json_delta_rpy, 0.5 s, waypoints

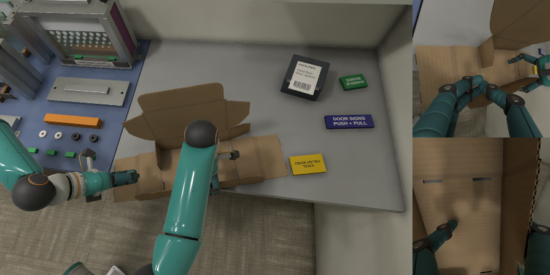R 681 -156 801, -4 -5 -100, -71 -70 7, 84, tips 0 -51 145, 12 50 147, -12 49 147. L 539 -4 871, 58 -20 -79, 46 -71 53, 0, tips 0 5 145, 12 -5 146, -12 -4 146. Base. Camera 544 -319 1505, 29 32 -90, 60 -79 -8

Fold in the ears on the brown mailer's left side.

{"right": {"position": {"x": -3.8, "y": -2.9, "z": -13.0}, "rotation": {"roll": -1.7, "pitch": 2.0, "yaw": -0.2}, "grip": 0.65, "thumb": {"thumb_x": 0.0, "thumb_y": 1.1, "thumb_z": 0.9}, "index": {"index_x": 0.0, "index_y": -0.6, "index_z": 0.6}, "middle": {"middle_x": 0.0, "middle_y": -2.3, "middle_z": 0.1}}, "left": {"position": {"x": -53.0, "y": -53.1, "z": 0.3}, "rotation": {"roll": 7.8, "pitch": -0.4, "yaw": 2.2}, "thumb": {"thumb_x": 0.0, "thumb_y": -2.5, "thumb_z": -0.6}, "index": {"index_x": 0.0, "index_y": 1.3, "index_z": -0.3}, "middle": {"middle_x": 0.0, "middle_y": 1.0, "middle_z": -0.3}}, "base": {"forward": 0.1, "left": 0.0, "turn_left": 0.0}}
